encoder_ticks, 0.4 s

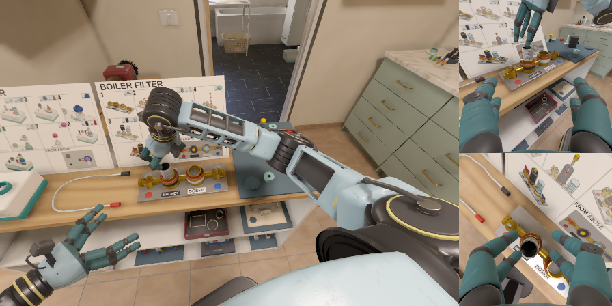R joints 60 18 -56 99 -131 98 -52, 523 -13 131, 34 17 -93, 41 -91 -2, 49, tips 19 -33 131, 19 32 131, -19 31 130, -19 -31 130. L joints -28 17 15 135 83 -66 30, 380 147 99, 50 -81 -31, -85 -52 0, 112, tips 19 66 131, 19 -66 131, -19 -66 131, -19 66 131. Torso joints 698. Base. Head -27 49. Camera 123 -34 546, 59 -30 -75, -45 -89 0
2729,2251,1415,3177,552,3161,1458,49,19,-33,131,19,32,131,-19,31,130,-19,-31,130,1729,2242,2219,3584,2992,1291,2394,112,19,66,131,19,-66,131,-19,-66,131,-19,66,131,698,0,0,2048,1742,2603

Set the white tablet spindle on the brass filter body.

2712,2445,1468,3310,613,3208,1561,50,19,-33,131,19,33,131,-19,33,131,-19,-32,131,1729,2242,2220,3585,2992,1291,2396,112,19,66,131,19,-66,131,-19,-66,131,-19,66,131,697,0,0,2048,1742,2603
